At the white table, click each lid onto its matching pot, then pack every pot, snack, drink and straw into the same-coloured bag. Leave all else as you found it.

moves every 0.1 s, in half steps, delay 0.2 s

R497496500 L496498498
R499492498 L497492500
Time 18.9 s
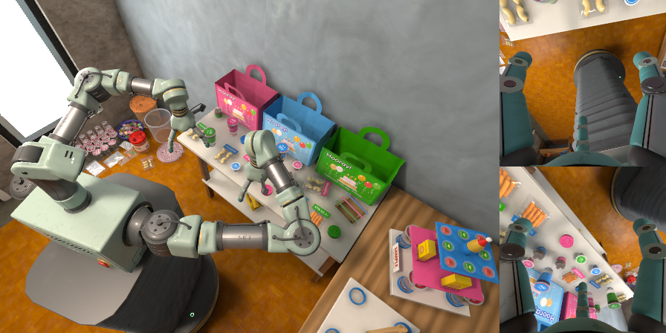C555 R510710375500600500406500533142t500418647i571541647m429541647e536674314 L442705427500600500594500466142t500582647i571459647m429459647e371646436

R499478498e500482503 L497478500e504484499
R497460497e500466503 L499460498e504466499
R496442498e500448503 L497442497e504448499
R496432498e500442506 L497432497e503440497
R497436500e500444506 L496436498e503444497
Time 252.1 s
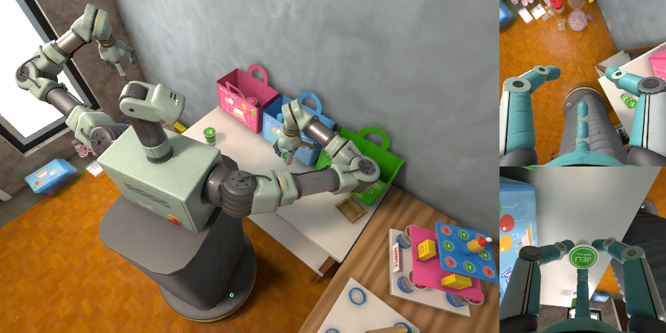C555 R542714413500600500414500449030t500477646i520512646m479512645e584668360 L377666487494595530565481574071t500544646i538478647m462478646e325642438

R635406499500552497500
R635406499500552497500
R636408500500552497500
R640414499500552500500
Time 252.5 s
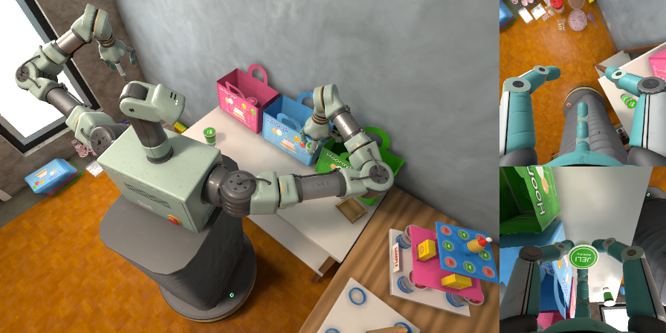C555 R565699413500600500403500477030t500477646i520512646m479512645e587658349 L377666486494595530565481574071t500544646i538478647m462478646e325642438

R643424496500552500500
R649442491500554500500
R655466486500554497500
R660490482500554497500
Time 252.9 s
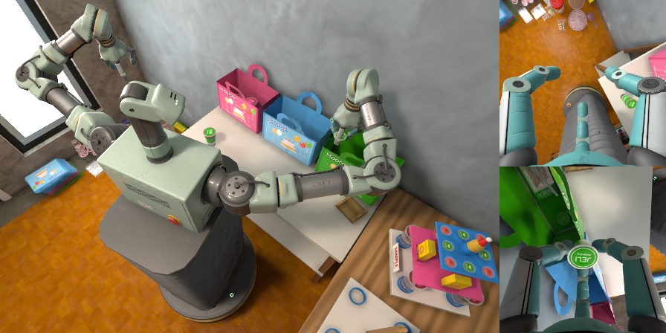C555 R588685413499600500400499506030t500477646i520512646m479512645e587649346 L377666487494595530565481574071t500544646i538478647m462478646e325642438

R660510479500552497500
R647530480500546497500
R626546483500538497500
R591558489499528498500
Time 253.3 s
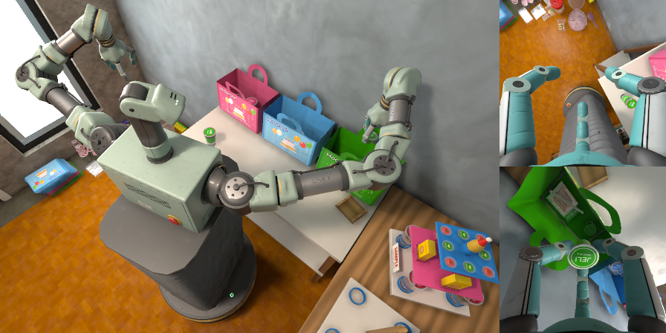C555 R614684410499600500407499536030t500477646i520512646m479512645e586645348 L377666486494595530565481574071t500544646i538478647m462478646e325642438

R557562495499518498500
R528550499
R510530499
hold
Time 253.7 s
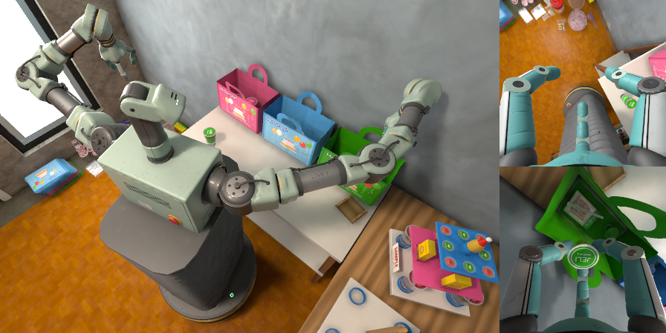C555 R629693408499600500414499551030t500477646i520512646m479512645e585648355 L377666487494595530565481574071t500544646i538478647m462478646e325642438

R497502497500500497500
Ri496499499m504499499
hold
hold
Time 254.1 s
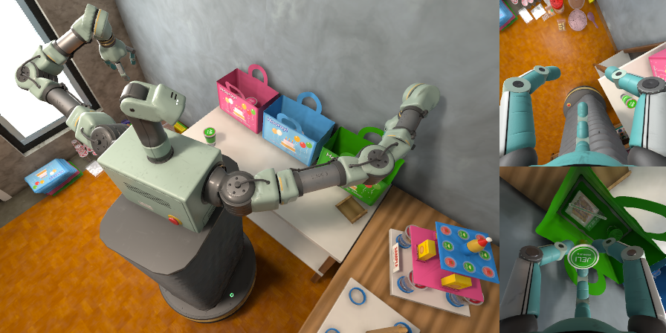C555 R630696408500600500414500551030t500477646i520512646m479512645e585650356 L377666486494595530565481574071t500544646i538478647m462478646e325642438

R496530501
R493568501
R493610501
R494634500
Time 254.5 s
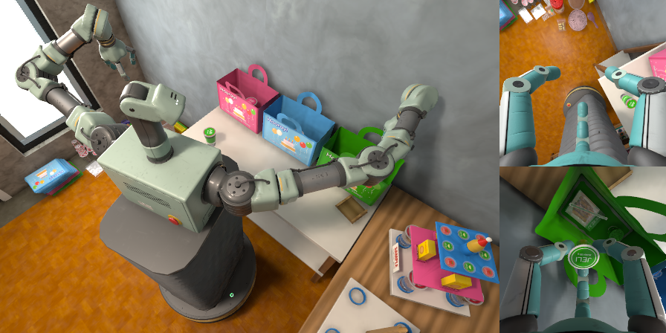C555 R630698408500600500414500551030t500478646i520512646m479512646e585651355 L377666486494595530565481574071t500544646i538478647m462478646e325642438

R496646498
R496644498
R496628498
R496608498
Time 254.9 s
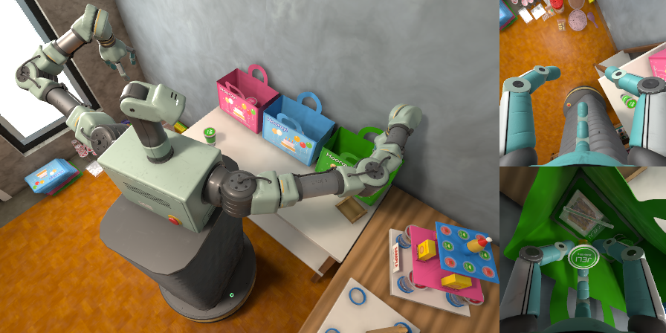C555 R629720409500600499414500551030t500478646i520512646m479512646e586662353 L377666486494595530565481574071t500544646i538478647m462478646e325642438

R499580498
R499556498t500502499i497498498m503499499
R499530498t500501500i499499500m501500500
R497514497t500499500i501500500m499500500
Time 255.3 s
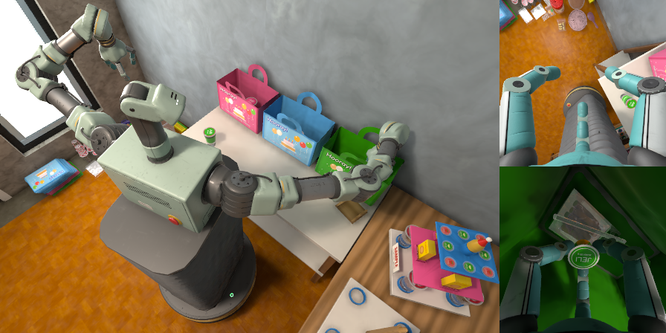C555 R629738409500600500414500551031t500478646i520512646m479512646e585672354 L377666486494595530565481574071t500544646i538478647m462478646e325642438

Rt500498500i502501500m498501500
Rt500496500i503502500m497502500
R499498498t500495500i504503500m496502500
Rt500492500i506504500m494504500
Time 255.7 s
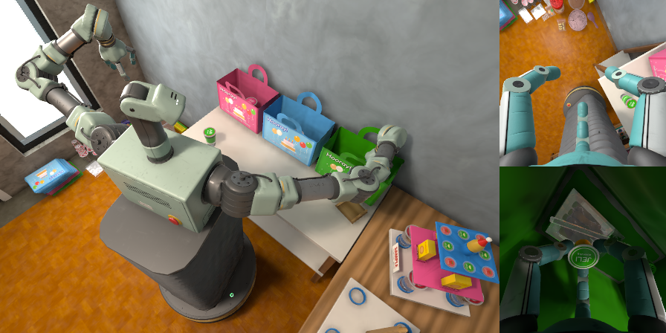C555 R629741409500600500414500551034t500476646i522513646m478513646e584674355 L377666486494595530565481574071t500544646i538478647m462478646e325642438

Rt500493500i505503500m495503500
Ri504502500
Rm498501501
hold
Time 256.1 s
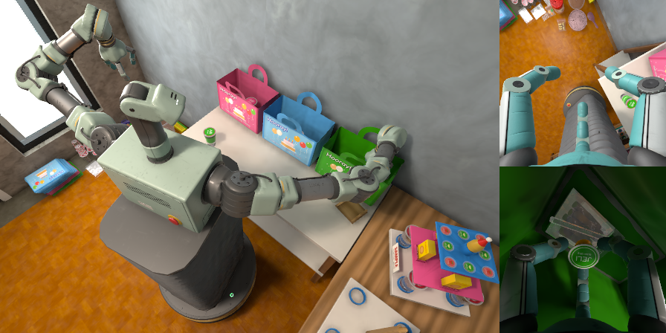C555 R629741409500600500414500551049t500468646i528517646m472517646e584674355 L377666486494595530565481574071t500544646i538478647m462478646e325642438

R496496498
Rt500499501
hold
R497496497
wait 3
R499462498
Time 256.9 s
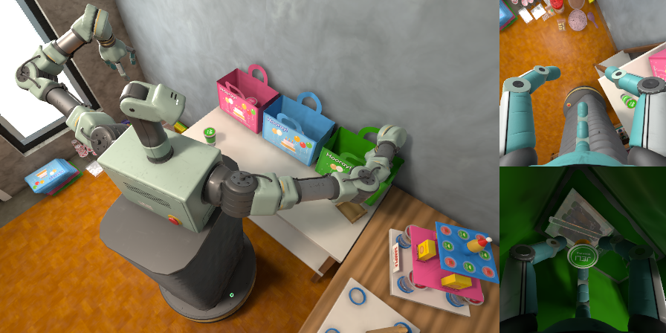C555 R629741409500600500414500551052t500466647i529517646m471517647e584674354 L377666486494595530565481574071t500544646i538478647m462478646e325642438

R499424498
R499378498
R496352498
R492336499500498500500
R481334503500496500500t500496500i504502501m496502500
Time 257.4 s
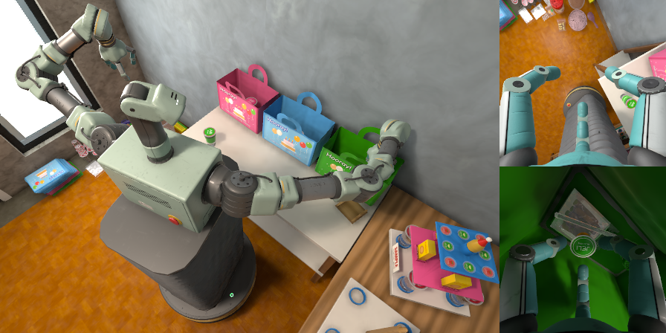C555 R629732409500600500414500551052t500466647i529517646m471517647e585669353 L377666486494595530565481574071t500544646i538478647m462478646e325642438

R456346520501492502500t500489500i510505501m490505500
R428362536500488503500
R399386552498484501500i507504500
R379408559498482501500
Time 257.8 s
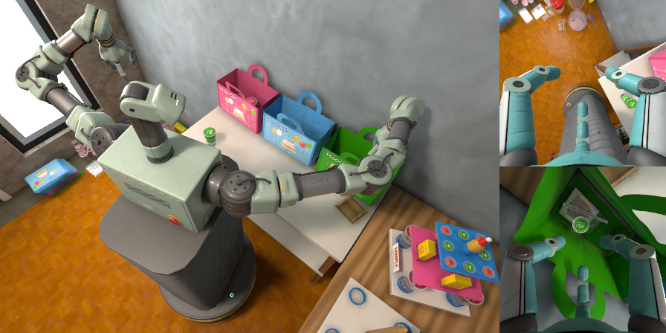C555 R627705410500600500413500549060t500461647i533519647m467519647e586656352 L377666486494595530565481574071t500544646i538478647m462478646e325642438

R359434555500480500500
R348452545501480502500
R340468536501480502500
R337478529501480502500
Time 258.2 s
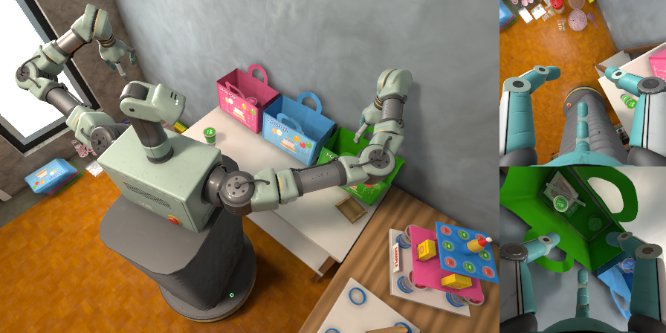C555 R606688420500600500408500539074t500455647i539523647m461522647e585648355 L377666487494595530565481574071t500544646i538478647m462478646e325642438

R334488526498480501500
R334494523498480501500
R333500525500480503500e484504557
R335504525501480502500
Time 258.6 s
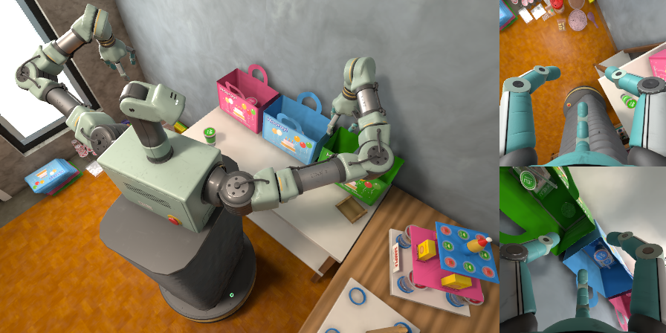C555 R582685426500600501405500530074t500455647i540523647m461522647e584648358 L377666486494595530565481574071t500544646i538478647m462478646e325642438

R335514528501482502500
R339524532501482502500
R343538537498484501500
R347546541498484501500
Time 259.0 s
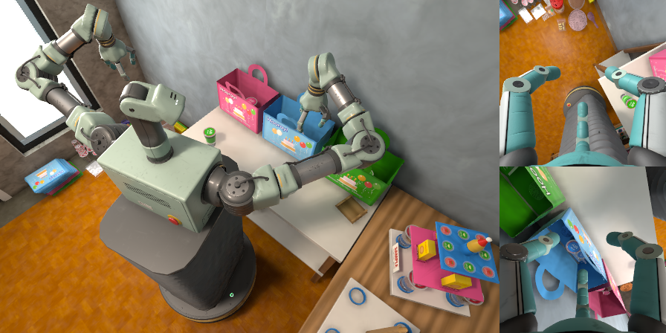C555 R552686431500600500402500518074t500455647i540523647m461522647e580649373 L377666487494595530565481574071t500544646i538478647m462478646e326642438

R350552544498484501500
R351556546501484502500
R351558546501484502500
R351560546501486502500
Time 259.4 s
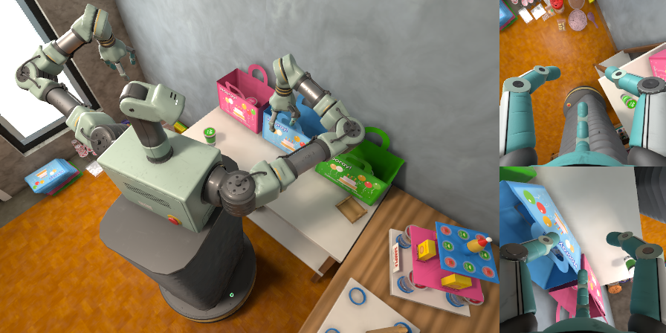C555 R529693438500600500400500510074t500455647i540523647m461522647e573654387 L377666487494595530565481574071t500544646i538478647m462478646e326642438

R352560547501486502500
R352560547501486502500
R355560547500486500500
R355560547500486500500
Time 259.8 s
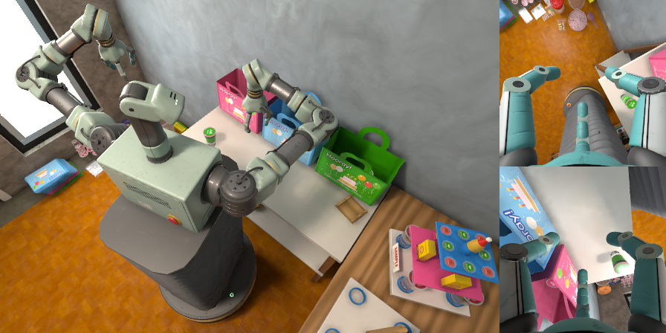C555 R505703447500600500400500501074t500455647i540523647m461522647e558661405 L376666487494595530565481574071t500544646i538478647m462478646e326642438

R355560547501486502500
R358558545503486500500
R368554541503486500500
R383548536503488500500
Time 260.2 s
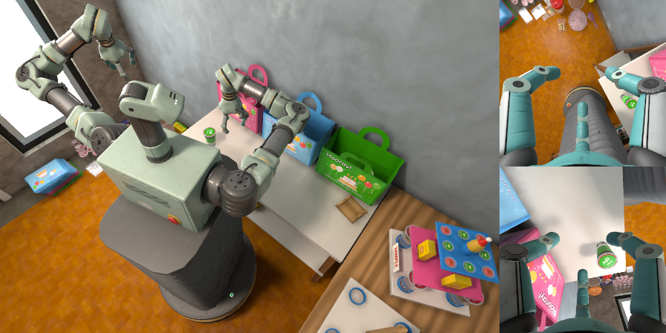C555 R481713456500600499400500493074t500455647i540523647m461522647e538667418 L376666487494595530565481574071t500544646i538478647m462478646e326641438

R406538529501490502500
R429528522501492502500
R458516513
hold
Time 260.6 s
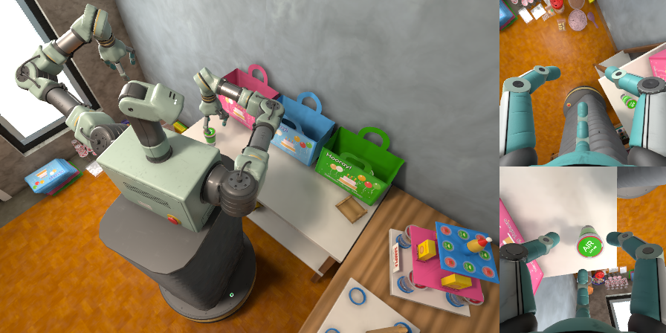C555 R460722463500600499401500486074t500455647i540523647m461522647e519672425 L376666487494595530565481574071t500544646i538478647m462478646e326641438

hold
hold
hold
hold
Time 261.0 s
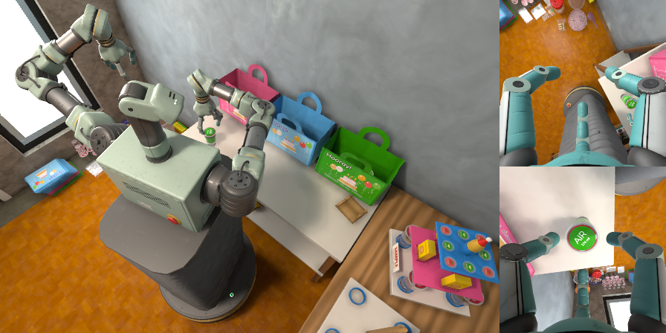C555 R455724465500600500401500484074t500455647i540523647m461522647e514673426 L377666487494595530565481574071t500544646i538478647m462478646e326641438

hold
hold
R503496497
hold
hold
R502498496
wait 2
R500520497e497502500
R500542497e496512498
R500560497
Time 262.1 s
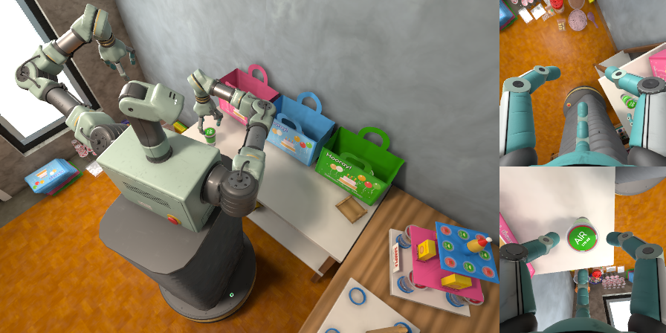C555 R455725465500600500401500484074t500455647i540523647m461522647e514673426 L376666487494595530565481574071t500544646i538478647m462478646e326641438

R500560497
R502550499
R502536499t500505500i496498500m504498500
R500522497t500512500i490494500m510494500
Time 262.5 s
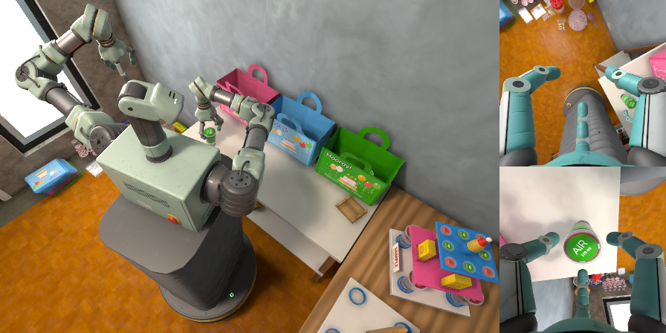C555 R455734465500600500401500484074t500455647i540523647m461522647e514676426 L377666487494595530565481574071t500544646i538478647m462478646e326641438

Rt500504499i495497499m505497499
Rt500503500m502499500
Rt500502500i499499500m501499500
Rt500506499i494496499m506497499
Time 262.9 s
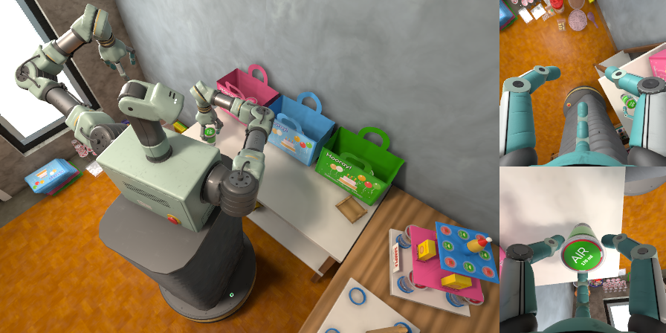C555 R455738465500600500401500484060t500462647i533519646m467519646e513680425 L377666487494595530565481574071t500544646i538478647m462478646e326641438

Rt500503500i498499500m503498500
Rt500502500i499499500m502499500
Rt500505499i495497499m505497499
R506480495
R513450494500498500500t500507498i493496498m507496498
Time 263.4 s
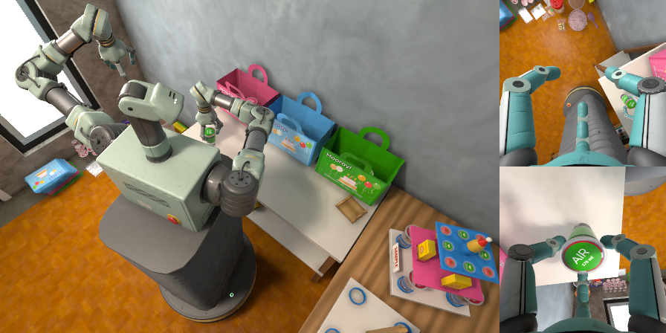C555 R455738465500600500401500484054t500465647i531518646m470517647e513680425 L377666487494595530565481574071t500544646i538478647m462478646e326641438

R536418487500494500500
R568400475500488500500i493495498
R602398461500484500500
R624406453500480500500
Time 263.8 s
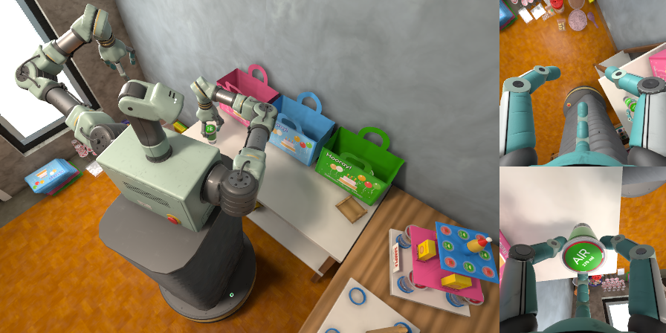C555 R458730464500600500402500482052t500467646i530518646m471517646e516676425 L376666487494595530565481574071t500544646i538478647m462478646e326641438

R634414449500478500500
R638422448500476500500
R639426449499476498500
R641428448499476498500
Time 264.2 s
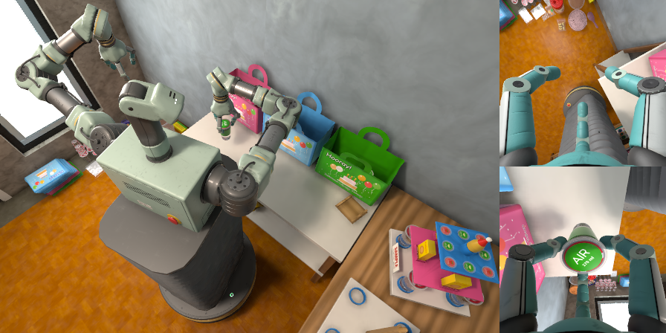C555 R478715456500600501404500471052t500467646i530518646m471517646e535665420 L377666487494595530565481574071t500544646i538478647m462478646e326641438

R641428448499476498500
R642430447500476500500e604452409
R642430447500476500500
R642432447500476500500
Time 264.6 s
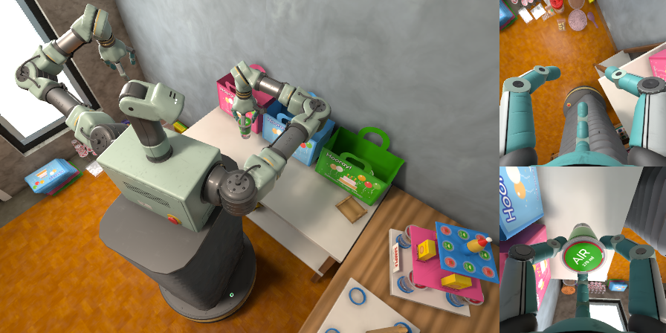C555 R501704448500600500409500458052t500467646i530518646m471517646e554655408 L377666487494595530565481574071t500544646i538478647m462478646e325641438

R642432450500474500500
R642436450499474498500
R645440453499476498500
R650446456499476498500
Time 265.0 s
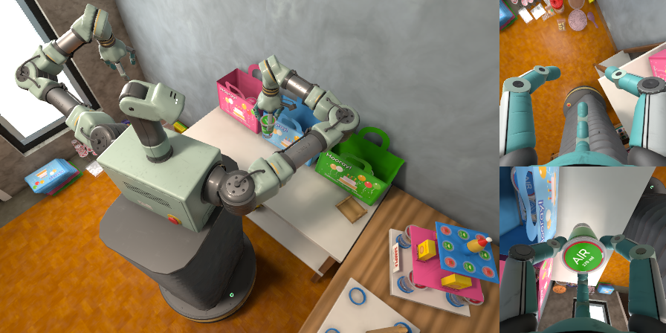C555 R524693440500600501416500445052t500467646i530518646m471517646e570647390 L377666487494595530565481574071t500544646i538478647m462478646e325641438

R653454459500476500500
R656460462500476500500
R658466462500476500500
R658468462500476500500
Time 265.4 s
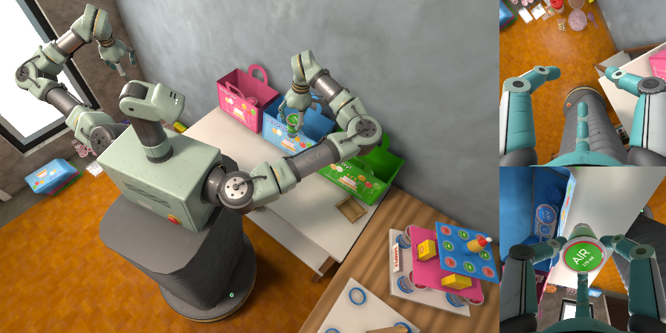C555 R549685432500600500424500435052t500467646i530518646m471517646e579639372 L377666487494595530565481574071t500544646i538478647m462478646e325641438

R658472462500476500500
R658474462502476499500
R658480462500476497500
R657484461500476497500
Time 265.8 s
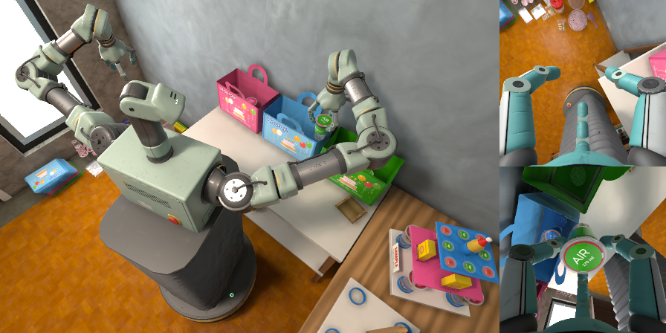C555 R575680426499600500434499425052t500467646i530518646m471517646e582636358 L377666486494595530565481574071t500544646i538478647m462478646e325641438

R646496463499478498500
R628512467499480498500
R597530474500484497500
R559544483
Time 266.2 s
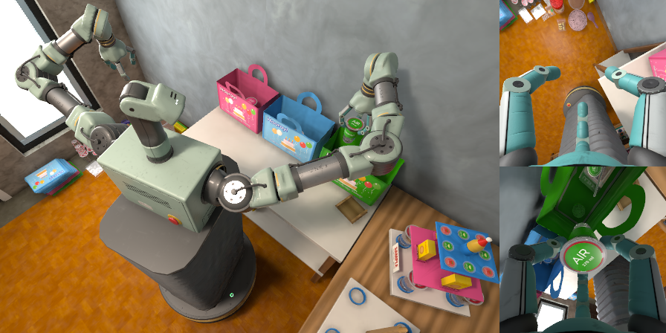C555 R600679420499600500444499417052t500467646i530518646m471517646e583634353 L377666486494595530565481574071t500544646i538478647m462478646e325641438

R529542491502494499500
hold
hold
hold
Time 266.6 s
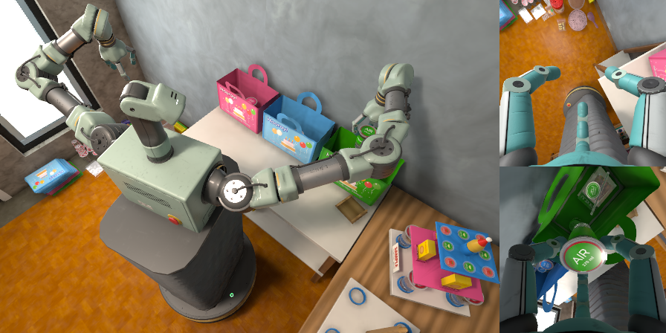C555 R611686417500600500449500414052t500467646i530518646m471517646e584637353 L377666486494595530565481574071t500544646i538478647m462478646e325641438

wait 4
R497498497t500505499i493496498m507497498
R496498498
hold
R496496498
